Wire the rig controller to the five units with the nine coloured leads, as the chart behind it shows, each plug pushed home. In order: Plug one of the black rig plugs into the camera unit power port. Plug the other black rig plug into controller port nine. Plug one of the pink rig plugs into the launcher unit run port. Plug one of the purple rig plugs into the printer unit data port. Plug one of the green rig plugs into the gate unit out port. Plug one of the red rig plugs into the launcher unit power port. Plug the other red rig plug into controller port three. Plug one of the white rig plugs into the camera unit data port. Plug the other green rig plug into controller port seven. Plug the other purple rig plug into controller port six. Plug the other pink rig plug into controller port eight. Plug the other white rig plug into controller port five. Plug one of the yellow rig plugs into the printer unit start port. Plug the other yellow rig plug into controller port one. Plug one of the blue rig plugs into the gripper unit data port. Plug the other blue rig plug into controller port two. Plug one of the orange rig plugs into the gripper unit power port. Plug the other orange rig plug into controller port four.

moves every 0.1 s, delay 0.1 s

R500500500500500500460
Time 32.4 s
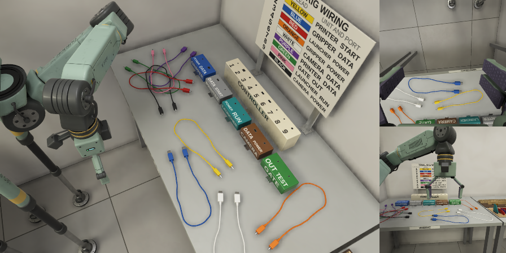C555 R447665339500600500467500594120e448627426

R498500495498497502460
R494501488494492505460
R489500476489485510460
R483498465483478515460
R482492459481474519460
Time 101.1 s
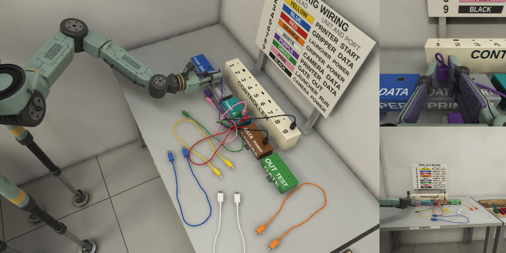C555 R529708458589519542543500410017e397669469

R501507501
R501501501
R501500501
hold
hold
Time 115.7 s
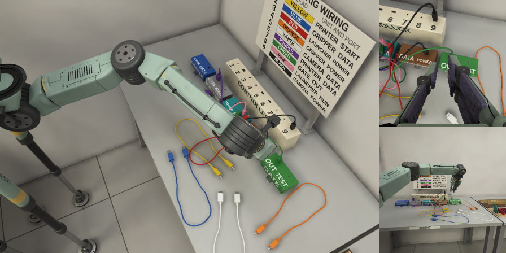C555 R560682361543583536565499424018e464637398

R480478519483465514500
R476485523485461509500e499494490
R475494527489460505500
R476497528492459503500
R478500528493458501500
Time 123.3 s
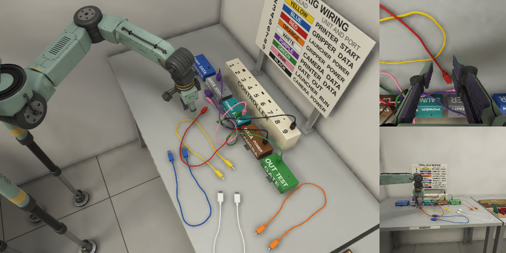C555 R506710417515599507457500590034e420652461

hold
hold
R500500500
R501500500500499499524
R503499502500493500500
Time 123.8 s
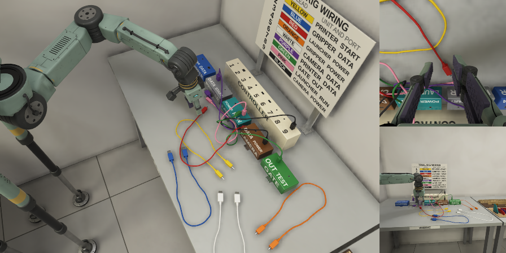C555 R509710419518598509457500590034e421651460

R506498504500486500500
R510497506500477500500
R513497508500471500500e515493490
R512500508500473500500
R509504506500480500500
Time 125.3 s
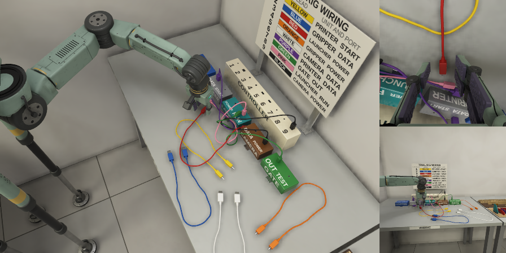C555 R515718423512598517419499559039e429654456

R500505500
R500503500499501500500
hold
R500503500500500500466
hold
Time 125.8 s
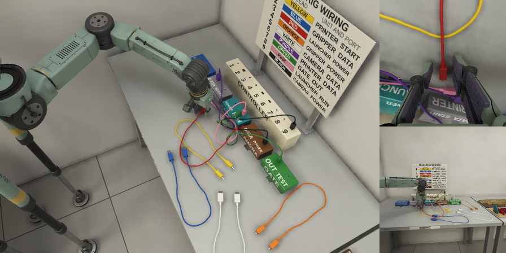C555 R515720423512598517420499560034e429654456

hold
hold
hold
hold
hold
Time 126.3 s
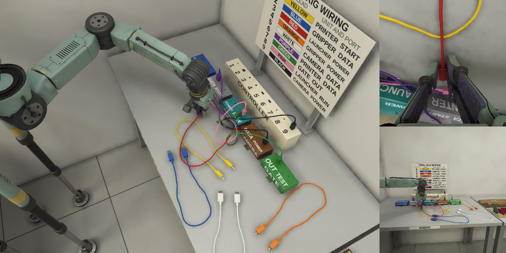C555 R515721423511598517420499560014e429654456

hold
hold
hold
R501496500
R501484500
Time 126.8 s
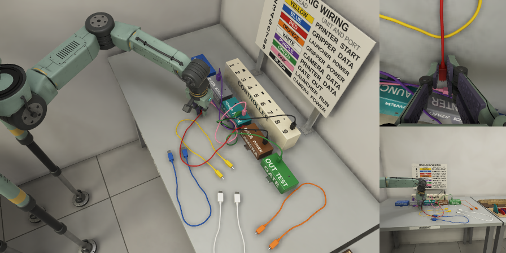C555 R515721423511598517420499560013e429654456

R500473500
R499469500
R500477500e498487499
R500488500e499491499
hold
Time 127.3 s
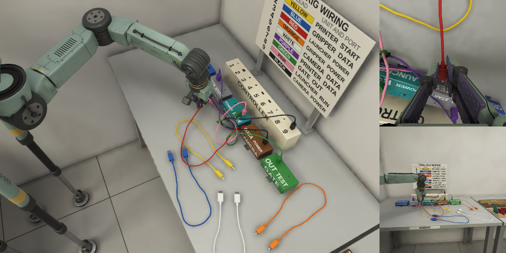C555 R515710423512598517420499560013e428649455

hold
hold
R501495501498510501500
R502490501497520502500
R502484502496531504500e495499503
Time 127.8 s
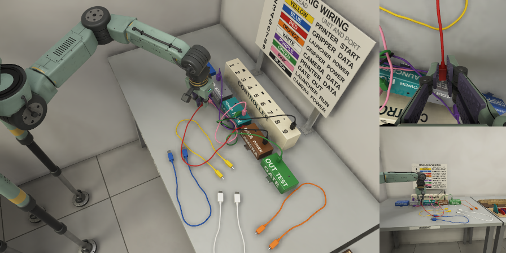C555 R515708423512598514425500567013e428649456

R503481502496540506500e499498500
R504478503496544507500e504497497
R505478502497545508500e510497493
R506477501499545508500e514494489
R506478501501545508500e519493485
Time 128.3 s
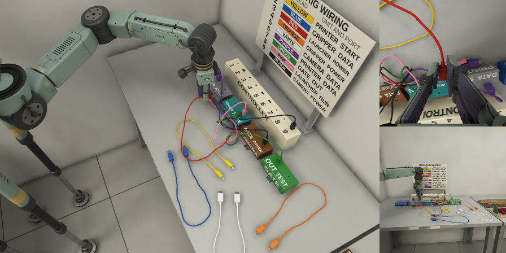C555 R517697424506600500488500599013e428648455

R506479501502545508500e520491483
R506478501503545508500e520488481
R506479500504544507500e518487481
R506478499505545506500e517486481
R506478499507545506500e512486483
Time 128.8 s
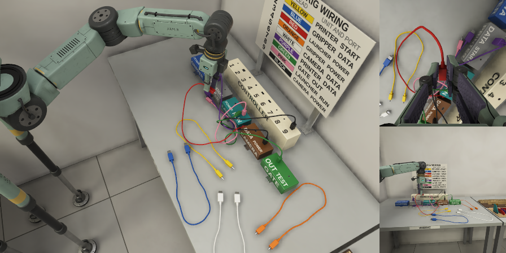C555 R520686425494600505562500578013e438643447

R507478499508545505500e510484484
R507480498508544504500e504486489
R507481498510544503500e501486492
R507485497514543501500e498486496
R509490495518542500500e495486498
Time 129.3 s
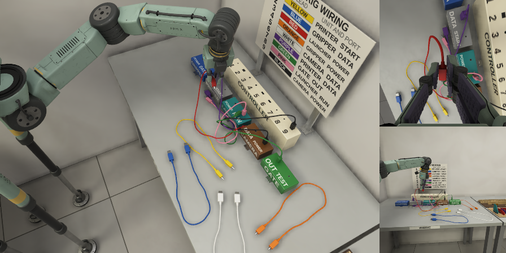C555 R524675424498597524599500511013e442636440

R510496494523540497500e491487503
R510500494525537493500e486488508
R509503494524535489500
R509505495523536486500e476506524
R509509497522535482500e471515531
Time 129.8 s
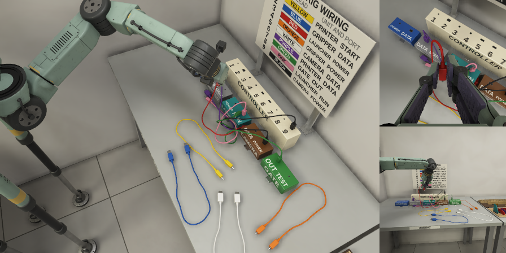C555 R529674421534578553584500446013e437629442

R509516498520533479500
R508532500518526478500
R507547501515520478500
R507556502512513479500
R508553504509509482500
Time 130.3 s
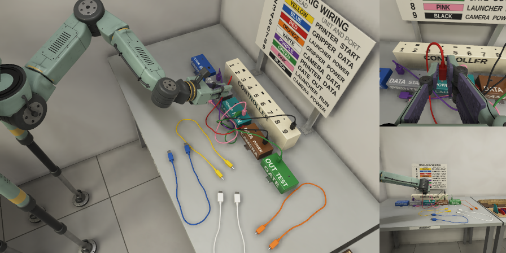C555 R533689421580539546549500413013e424640456

R516541508507505487500
R524527512504503492500
R526513513501501496500
R520506512
R511500507
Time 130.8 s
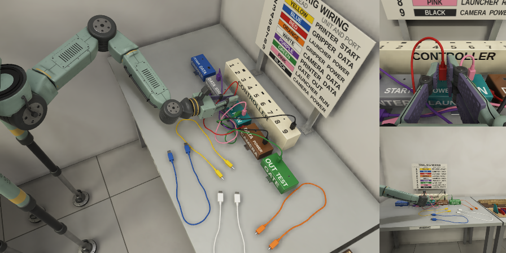C555 R542705425588521542543500410013e427658457

R504500503500500500500
hold
hold
R500503501
R500507501
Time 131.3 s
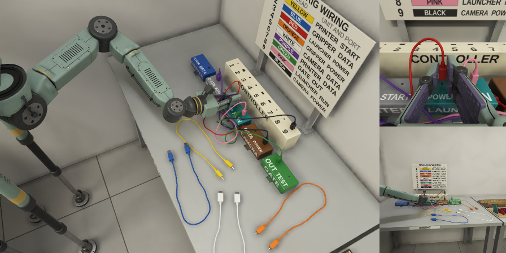C555 R544705426588521542543500410013e428658457

R500509501
R500509501
R500510501
R500512501
R501514501
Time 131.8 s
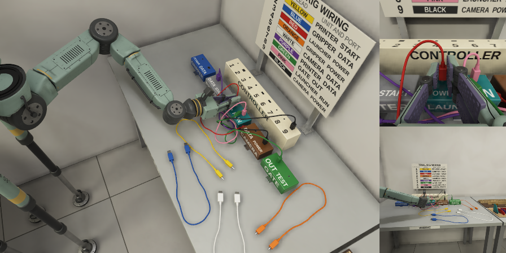C555 R544708426589519542543500410013e428661457

R501516501
R501514501
R501511501
R501506501
R501501501
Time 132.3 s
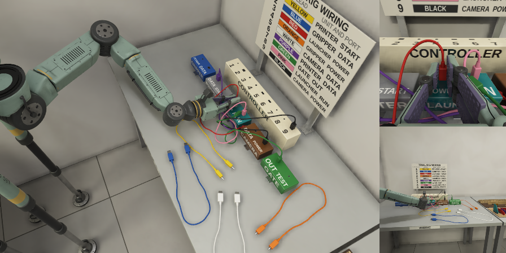C555 R544709426589518542543500410013e429662456

R501500501e501492499
hold
hold
hold
R500500501500500500513
R500501501
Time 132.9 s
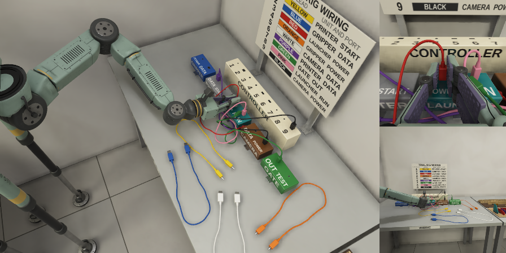C555 R544709426588521542543500410013e429660456

hold
R499500499
R493498496
R486495493499500503500
R480482492494500513500
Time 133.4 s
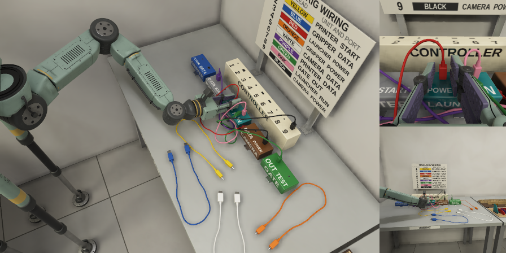C555 R543709426588521542543500410026e428660457

R479469491489499523496
R481461490486497529500e488454499
R486462489485496531500e497478497
R492463490483490530500e513484488
R497464490481484529500
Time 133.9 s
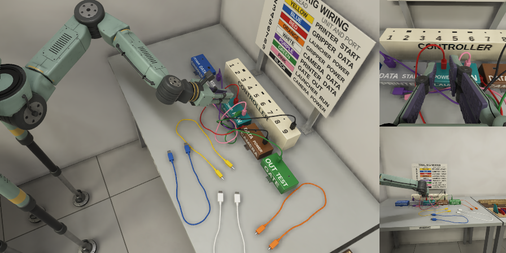C555 R534695422572558538546500411022e423644457

R500465488481479527500
R501467488480476524500
R500471486480472520500
R499476484481469516500e532489463
R497485481485467511500e524489468
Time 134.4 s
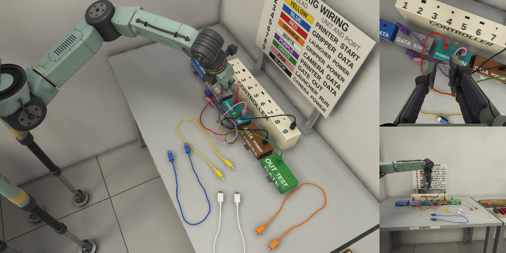C555 R533677416526592528576499435022e440636442

R496491478487464506500e520493474
R495498475490463503500e514500482
R494501475491463502500e511502487
R494505477492463501500e507504493
R495510480493461499500e503507499
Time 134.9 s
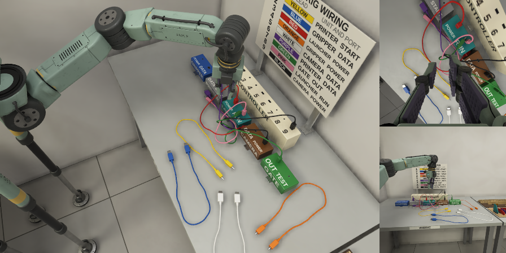C555 R531673405502599513600500491022e449634431

R495518486495462499500e499509505
R496524489495461499500e498511508
R497528492496461498500e498512510
R497530493497461498500e496513511
R497536495498463498500e497515511
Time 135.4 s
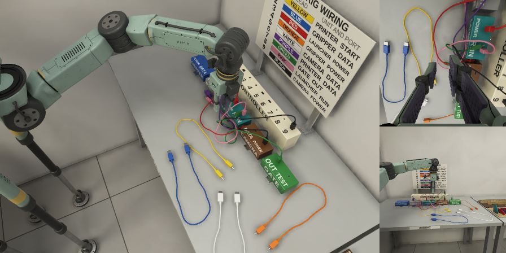C555 R529683397498600503582500557022e449638432

R498543495498465498500e497518511
R499542496499474499500
R499533498499484499500
R499518499500493499500
R499507500500497500500
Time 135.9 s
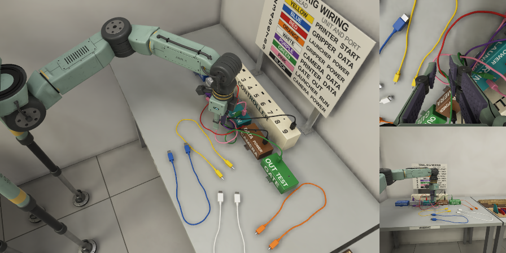C555 R528702395500600500544500590022e448647437

hold
hold
R500503499500502500500
R500508498500504500500
R500514495500507500500
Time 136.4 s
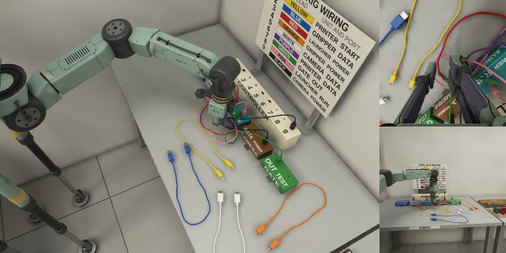C555 R528704395500600500542500591022e448648437

R499517494500509500500
R499518495500507500500e500507501
R499516498500504500500e500505501
R500512500
R500507500
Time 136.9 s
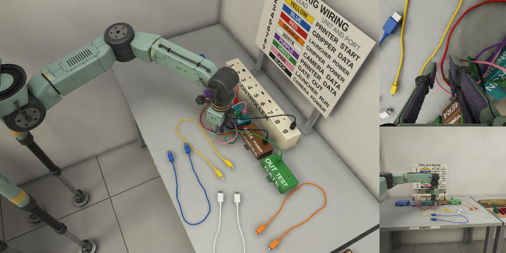C555 R527712393500600501552500586022e449651437

R500503500
hold
hold
R500500500500500500478
hold
hold
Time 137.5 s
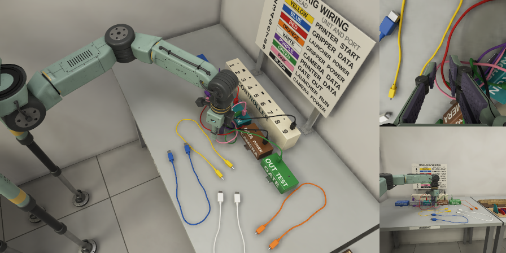C555 R527714393500600500552500585021e449653438

hold
hold
hold
hold
hold
